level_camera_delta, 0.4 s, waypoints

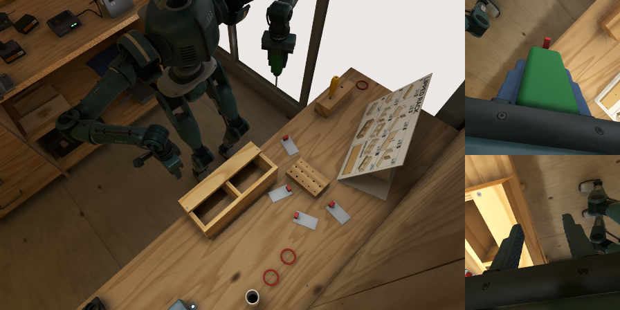R -279 929 467, -1 100 -1, -66 0 75, 50. L 100 835 848, 1 100 0, 96 -1 -29, 42. Base. Camera 1147, -7 87 49, 100 8 0

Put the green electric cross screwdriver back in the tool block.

R500500500 L612526537500453500490 B500500500
